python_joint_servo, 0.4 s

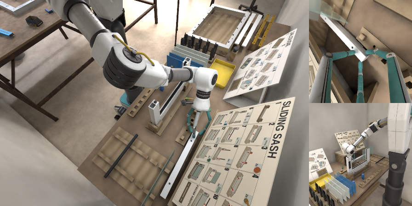R joints 71 23 -118 82 52 -82 -16, 618 -238 849, 19 -53 -83, 0 84 -54, 39, tips 0 -26 199, 23 12 199, -22 13 199. Torso joints 529. Base. Camera 610 -532 1590, -31 40 -86, 86 51 -7
arm.servo_j([1.245, 0.396, -2.057, 1.425, 0.911, -1.427, -0.281])
arm.gripper.move(0.039)
arm.move_thumb(0.000, -0.026, 0.199)
arm.move_index(0.023, 0.012, 0.199)
arm.move_middle(-0.022, 0.013, 0.199)
torso.move(0.529)
base.move(0.000, 0.000, 0.000)

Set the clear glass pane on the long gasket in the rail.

arm.servo_j([1.245, 0.392, -2.055, 1.416, 0.912, -1.424, -0.286])
arm.move_thumb(0.000, -0.026, 0.200)
arm.move_index(0.022, 0.012, 0.199)
arm.move_middle(-0.022, 0.013, 0.200)
